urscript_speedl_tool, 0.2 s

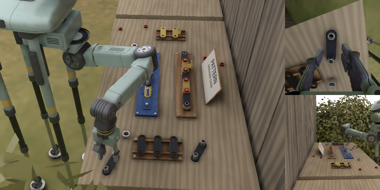R -135 1065 807, 0 100 0, -93 0 37, 46. Base. Camera 1125, 0 68 73, 100 1 0

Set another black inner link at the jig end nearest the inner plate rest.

speedl(in_tool([0.000, 0.000, 0.000, 0.00, 0.00, 0.00]), a=5)
rq_move(158)
set_base([0.001, -0.035, 0.00])
